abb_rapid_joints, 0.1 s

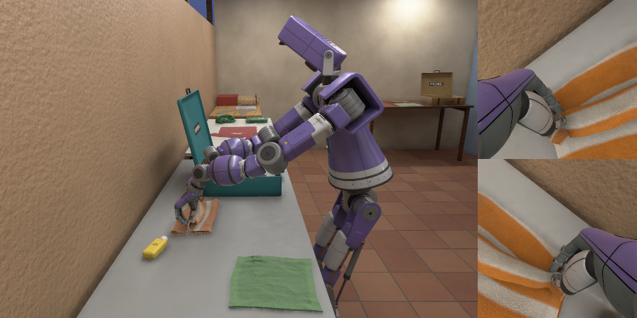R joints 60 8 -36 46 19 -58 23, 612 -125 49, -16 0 -99, 99 0 -16, 0, tips 14 45 122, 23 59 125, 4 60 125, -13 56 122. L joints 66 7 -49 39 28 -54 27, 621 107 49, -17 0 -99, -99 0 17, 0, tips 18 -43 122, 19 -59 126, 4 -56 124, -13 -55 122. Torso joints 506. Base. Camera 378 1394 683, 2 -96 -28, -100 -2 -2
T_ROB_R: MoveAbsJ [59.9,7.9,-35.8,46.3,19.2,-57.7,22.8], vmax, fine, tool0;
T_ROB_R: g_MoveTo 0.0;
T_ROB_R: Set_thumb [14.2,45.2,121.7];
T_ROB_R: Set_index [23.3,58.6,125.5];
T_ROB_R: Set_middle [4.1,59.7,125.2];
T_ROB_R: Set_ring [-12.9,56.1,121.9];
T_ROB_L: MoveAbsJ [66.0,7.1,-48.6,38.8,27.8,-53.6,27.2], vmax, fine, tool0;
T_ROB_L: g_MoveTo 0.0;
T_ROB_L: Set_thumb [17.7,-43.4,122.4];
T_ROB_L: Set_index [18.8,-59.3,125.8];
T_ROB_L: Set_middle [3.8,-56.0,124.5];
T_ROB_L: Set_ring [-12.6,-55.5,121.9];
Set_torso [506.3];
Set_base [0.0,0.0,0.0];

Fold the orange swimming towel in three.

T_ROB_R: MoveAbsJ [59.2,8.2,-35.9,47.2,18.0,-55.6,23.7], vmax, fine, tool0;
T_ROB_R: g_MoveTo 19.2;
T_ROB_R: Set_thumb [15.2,26.2,124.7];
T_ROB_R: Set_index [20.3,65.6,125.5];
T_ROB_R: Set_middle [4.1,65.7,125.2];
T_ROB_R: Set_ring [-12.9,65.1,121.9];
T_ROB_L: MoveAbsJ [65.1,7.8,-48.7,40.4,26.4,-51.5,28.6], vmax, fine, tool0;
T_ROB_L: g_MoveTo 18.1;
T_ROB_L: Set_thumb [14.7,-27.4,124.4];
T_ROB_L: Set_index [21.8,-65.3,125.8];
T_ROB_L: Set_middle [3.7,-66.0,125.5];
T_ROB_L: Set_ring [-12.6,-64.5,121.9];
Set_base [-0.1,0.1,0.0];
